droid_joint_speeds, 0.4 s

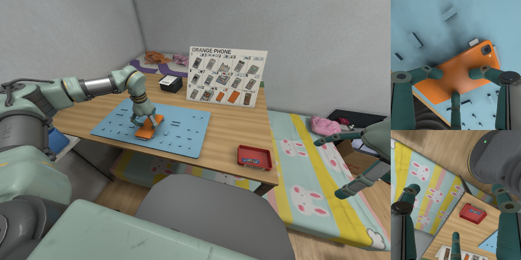R joints 112 67 -86 130 -113 129 109, 333 -309 198, 0 0 -100, 0 100 0, 142, tips 0 -82 147, 71 41 147, -71 41 147. L joints 91 60 -96 101 -123 102 10, 480 359 31, 1 0 -100, 100 1 1, 52, tips 0 34 134, 30 -17 134, -29 -17 134. Torso joints 248. Base. Camera 98 19 502, 64 17 -75, 26 -97 0

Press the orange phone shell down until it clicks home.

[0.00, 0.00, 0.00, 0.00, 0.00, 0.00, 0.00, 0.00, 0.000, 0.000, 0.000, 0.000, 0.000, 0.000, 0.000, 0.000, 0.000, 0.06, 0.00, 0.00, 0.00, 0.01, 0.07, -0.03, 0.63, 0.000, 0.000, 0.000, -0.002, 0.000, 0.002, 0.000, 0.000, 0.003, 0.000, 0.000, 0.000, 0.000]
